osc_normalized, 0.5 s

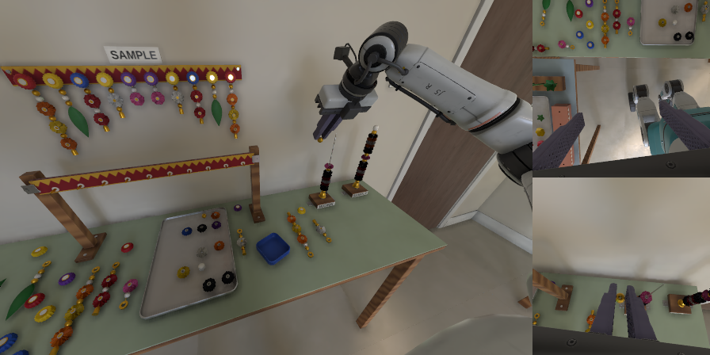R 559 -421 319, 57 -12 -81, -21 -98 0, 16. L 260 267 378, 0 0 -100, 0 -100 0, 128. Head -26 33. Camera 150 -38 511, 75 -36 -55, -43 -90 0

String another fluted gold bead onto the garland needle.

[0.110, -0.494, 0.136, 0.012, 0.003, -0.192, 0.78, 0.000, 0.000, 0.000, 0.000, 0.000, 0.000, -1.00, 0.000, 0.000]
